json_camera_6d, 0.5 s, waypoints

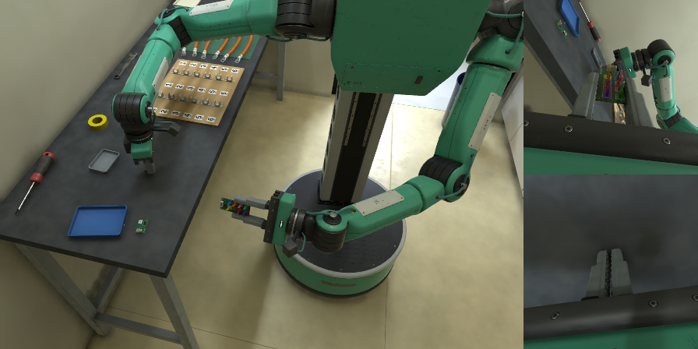R -308 -19 1076, 0 66 75, 17 74 -65, 4. L -52 75 882, -95 -23 21, 15 -93 -35, 29. Camera 1679, 0 -65 -76
{"right": {"position": [-0.308, -0.019, 1.076], "rotation": [0.985, -0.131, 0.115, 0.174, 0.741, -0.649], "gripper": 0.004}, "left": {"position": [-0.052, 0.075, 0.882], "rotation": [-0.272, 0.299, -0.914, 0.151, -0.925, -0.348], "gripper": 0.029}}

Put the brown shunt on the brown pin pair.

{"right": {"position": [-0.267, -0.039, 0.961], "rotation": [0.951, 0.187, -0.248, -0.310, 0.628, -0.714], "gripper": 0.006}, "left": {"position": [-0.052, 0.075, 0.882], "rotation": [-0.273, 0.298, -0.915, 0.151, -0.926, -0.346], "gripper": 0.000}}
